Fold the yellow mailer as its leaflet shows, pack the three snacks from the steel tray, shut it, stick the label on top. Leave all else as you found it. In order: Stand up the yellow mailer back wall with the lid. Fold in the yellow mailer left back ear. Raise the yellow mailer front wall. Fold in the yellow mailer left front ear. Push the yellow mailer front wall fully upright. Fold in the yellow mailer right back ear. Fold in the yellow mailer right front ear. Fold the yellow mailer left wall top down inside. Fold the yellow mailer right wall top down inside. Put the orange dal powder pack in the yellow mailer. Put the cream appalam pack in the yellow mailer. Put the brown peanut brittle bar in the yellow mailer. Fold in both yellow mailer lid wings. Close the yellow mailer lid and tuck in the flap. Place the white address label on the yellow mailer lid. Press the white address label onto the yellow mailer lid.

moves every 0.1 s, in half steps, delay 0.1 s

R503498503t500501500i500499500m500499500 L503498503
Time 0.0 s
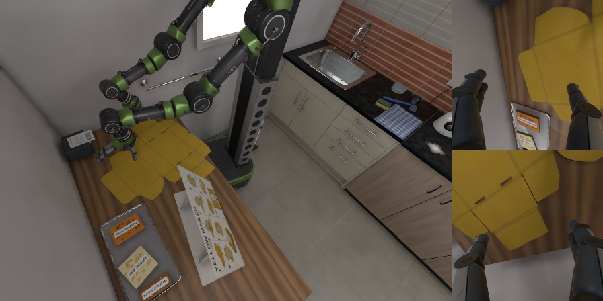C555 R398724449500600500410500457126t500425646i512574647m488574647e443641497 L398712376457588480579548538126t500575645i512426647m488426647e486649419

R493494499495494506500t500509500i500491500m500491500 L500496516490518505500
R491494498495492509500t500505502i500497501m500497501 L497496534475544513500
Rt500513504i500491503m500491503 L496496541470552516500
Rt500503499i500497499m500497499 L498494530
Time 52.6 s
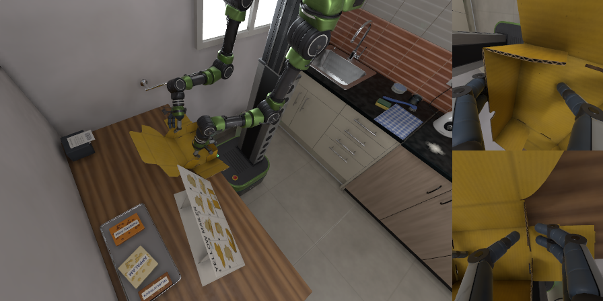C555 R449727440475594478445505583023t500480645i512519646m488519646e514685529 L497739416524591533429540442096t500557646i512444647m488444646e574685443

Rt500504500i500496500m500496500
Rt500504500i500496500m500496500
Rt500504500i500496500m500496500
Rt500504500i500496500m500496500
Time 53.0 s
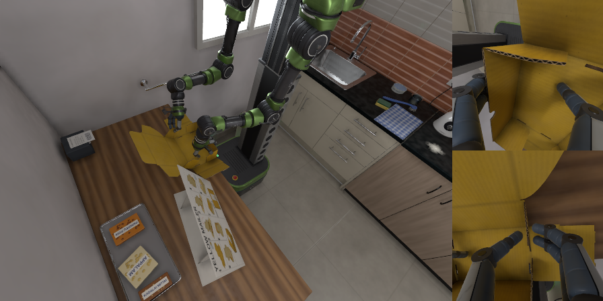C555 R449727440475594478445505583014t500484645i512515646m488515646e514685529 L497739416524591533429540442096t500557646i512444647m488444646e574685443

Rt500504500i500496500m500496500
Rt500504500i500495500m500495500
Rt500504500i500495500m500495500
Rt500504500i500495500m500495500
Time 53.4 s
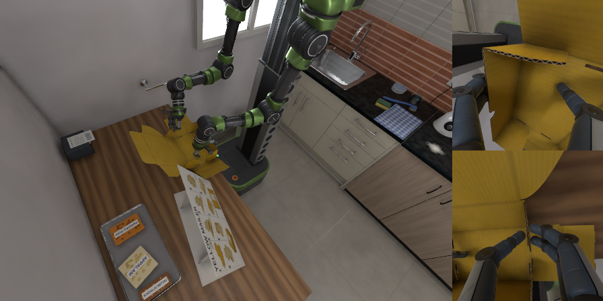C555 R449727440475594478445505583004t500489645i512510646m488510646e514685529 L497739416524591533429540442096t500557646i512444647m488444646e574685443

Rt500504500i500495500m500495500
Rt500501499i500499499m500499499
Rt500506497i500496498m500496498
Rt500511494i500493496m500492496
Rt500512494i500491496m500491496
R503500500498500501500m500490496
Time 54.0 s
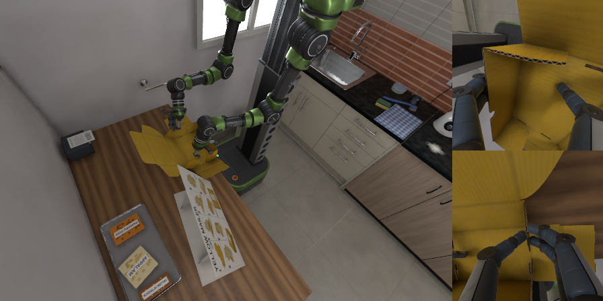C555 R449727440475594478445505583000t500492644i512507646m488508646e514685529 L497739416524591533429540442096t500557646i512444647m488444646e574685443

R514500504492500512500 L505510503508498488500
R523504510483500524500 L503508500512498483500
R533506515478500533500 L502506499515500477500
R532508518476500537500 L502504499515500477500
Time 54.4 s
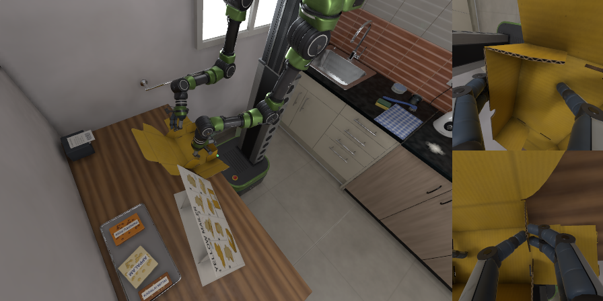C555 R451728441468591473445505583000t500492644i512507646m488507646e517685532 L496739416527590535431543443095t500557646i512444647m488444646e573684442

R531512519476500540500 L504506502513500482500
R529514517476500540500
R529516517474500538500
R529518517474498538500
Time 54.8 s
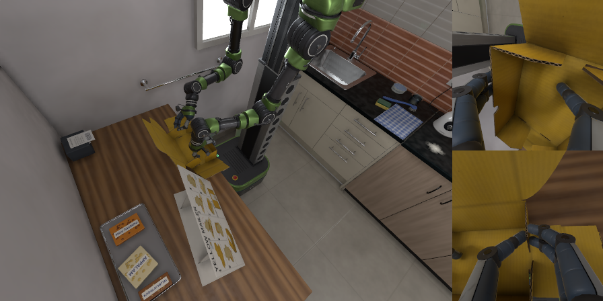C555 R456729443448576461444504582000t500492644i512507646m488507646e528685545 L496738415533586538433550445096t500557646i512444647m488443647e567683439

R528520516474498538500
R527520517474500538500
R525522516474500538500
R523524515476500537500
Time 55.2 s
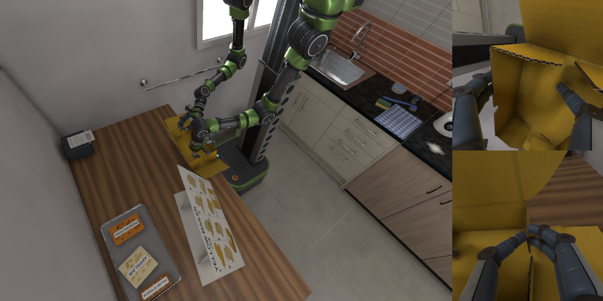C555 R460732446434556451442503582000t500492644i512507646m488507646e535683555 L496738415533586539433550445096t500557646i512444647m488443647e567683439

R516518513483500527500
hold
hold
hold
